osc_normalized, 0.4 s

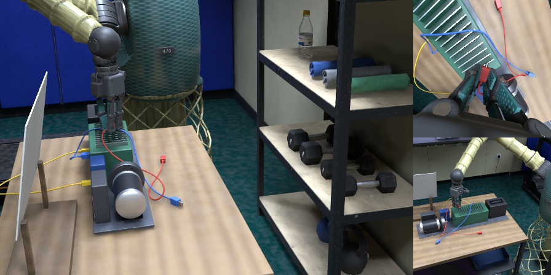R 764 -302 986, 1 -1 -100, 83 55 0, 15. Base. Camera 2350 -499 1530, -90 27 -35, 30 95 -3

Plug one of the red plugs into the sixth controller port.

[-0.058, -0.571, -0.088, 0.007, 0.007, -0.356, 0.78, 0.000, 0.000, 0.000]
